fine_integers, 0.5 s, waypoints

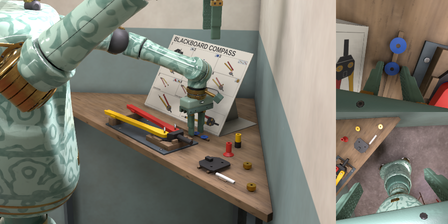R 472 -86 444, 0 0 -100, -10 -100 0, 110. L 544 339 20, 0 1 -100, -87 -49 0, 31. Base. Camera 169 -1223 662, 17 93 -34, 98 -17 0
47244,-8551,44407,31367,-1501,-54,11000,54403,33942,1993,-27025,15909,74,3065,0,0,0

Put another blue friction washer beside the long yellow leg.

47219,-8559,44430,31368,-1503,-49,11000,54389,33936,3072,-26966,15879,114,1751,-9,-15,1
